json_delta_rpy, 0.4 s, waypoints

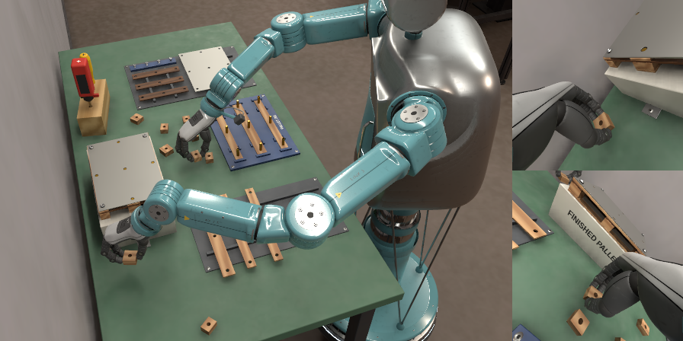R 594 61 37, 0 0 -100, 87 49 0, 17, tips 15 29 124, 21 61 126, 4 62 125. L 670 430 67, 0 0 -100, -99 -10 0, 25, tips 15 -27 124, 21 -66 125, 4 -67 125. Base. Camera 315 1086 1016, 8 -71 -70, -99 -11 0

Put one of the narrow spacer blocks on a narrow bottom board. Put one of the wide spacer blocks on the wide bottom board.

{"right": {"position": {"x": -4.8, "y": -58.4, "z": 21.2}, "rotation": {"roll": 0.0, "pitch": 0.4, "yaw": -1.1}, "grip": 0.03, "thumb": {"thumb_x": 1.5, "thumb_y": 14.3, "thumb_z": -3.9}, "index": {"index_x": -0.6, "index_y": -10.0, "index_z": -3.1}, "middle": {"middle_x": 0.6, "middle_y": -3.9, "middle_z": -1.6}}, "left": {"position": {"x": -41.7, "y": -53.1, "z": 88.8}, "rotation": {"roll": 0.0, "pitch": 0.2, "yaw": -11.0}, "grip": 0.10, "thumb": {"thumb_x": 0.9, "thumb_y": -11.6, "thumb_z": -2.6}, "index": {"index_x": -0.3, "index_y": 8.2, "index_z": -2.0}, "middle": {"middle_x": 0.0, "middle_y": 4.9, "middle_z": -1.2}}}
